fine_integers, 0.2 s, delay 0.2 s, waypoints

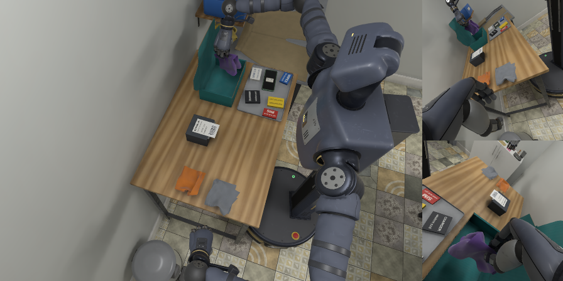R 429 -482 225, -4 -14 -99, 22 96 -15, 0, tips 16 31 124, 18 46 124, 3 46 125, -12 47 122, -27 49 110. L 427 383 193, 1 0 -100, -3 100 0, 38, tips 15 -20 125, 21 -73 125, 4 -73 126, -13 -73 121, -28 -76 109. Base. Camera 386 500 1217, 6 -46 -89, -99 -11 -1
42882,-48229,22474,-3498,-30917,2270,8,1560,3114,12392,1839,4630,12408,346,4614,12469,-1246,4701,12203,-2727,4874,10960,42710,38332,19251,-478,31344,14,3791,1498,-2011,12452,2091,-7314,12549,414,-7290,12559,-1254,-7337,12128,-2763,-7569,10903,0,0,0

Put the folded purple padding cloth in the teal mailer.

43738,-51264,21564,-3395,-31009,2203,0,1742,5206,11647,1957,3423,11887,478,4147,12222,-1241,4764,12192,-2790,4952,10949,42711,38277,19259,-343,31343,8,3898,1493,-2013,12452,2095,-7354,12582,417,-7299,12558,-1251,-7342,12124,-2720,-7563,10923,-17,0,3
